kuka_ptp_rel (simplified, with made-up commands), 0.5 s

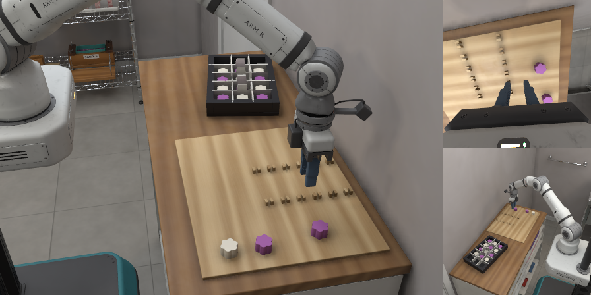R joints 30 53 71 0 56 -25, 639 -337 102, 0 0 -100, -8 -100 0, 27. Torso joints 544. Base. Camera 325 -1080 723, 15 80 -57, 98 -19 -1

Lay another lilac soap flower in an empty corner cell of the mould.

PTP_REL {A1 3.89, A2 7.31, A3 -11.88, A4 -0.13, A5 4.49, A6 -1.56}
